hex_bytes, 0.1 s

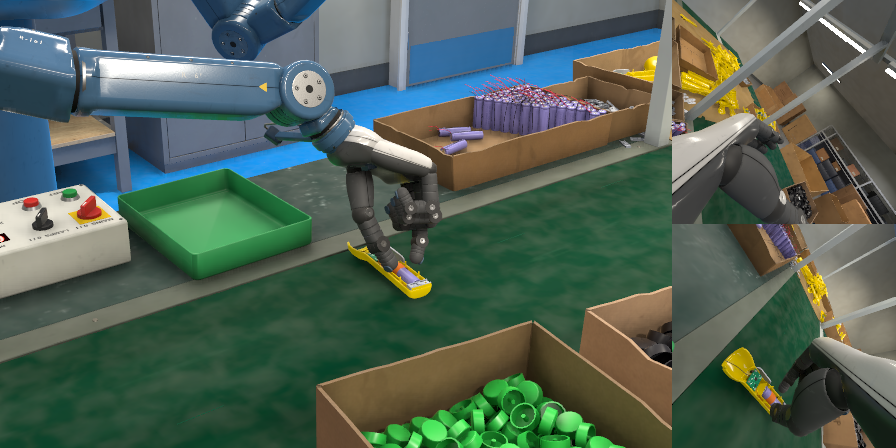R 98 601 1163, 20 91 -37, 87 1 49, 8, tips 22 45 177, 22 89 178, 10 59 102, -14 57 93, -30 55 83. L 230 220 1573, 14 1 -99, -98 -11 -14, 136, tips 21 15 175, 30 -148 177, 6 -149 178, -18 -150 173, -40 -147 146. Camera 647, 0 43 90, 100 0 0

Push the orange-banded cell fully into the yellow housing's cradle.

7FB80480F800800800FDC800800800800800800800800800800800800800800800800800800800800800000800800800800800800800800800800800800800800800
